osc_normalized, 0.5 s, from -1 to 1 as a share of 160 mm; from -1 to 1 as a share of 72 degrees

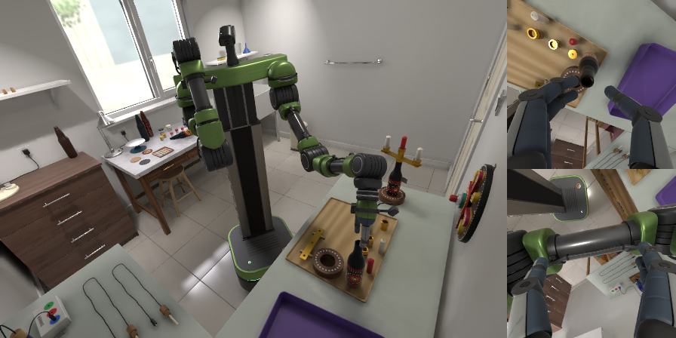R 275 -199 1382, 0 0 -100, 100 0 0, 126, tips 0 -75 146, 12 74 147, -12 74 147. L 779 185 1032, 0 0 -100, 84 -54 0, 38, tips 0 28 146, 12 -27 146, -12 -27 146. Base. Camera 1209 -219 1662, -83 17 -53, 28 95 -13

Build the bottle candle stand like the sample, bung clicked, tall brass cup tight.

[0.000, 0.000, 0.000, 0.000, 0.000, 0.000, -1.00, 0.000, 0.000, 0.000, 0.000, 0.000, 0.000, 0.000, 0.000, 0.000, -0.024, 0.001, -0.320, 0.000, 0.000, 0.000, 0.39, 0.000, 0.000, 0.000, 0.000, 0.000, 0.000, 0.000, 0.000, 0.000, 0.000, 0.000, 0.000]
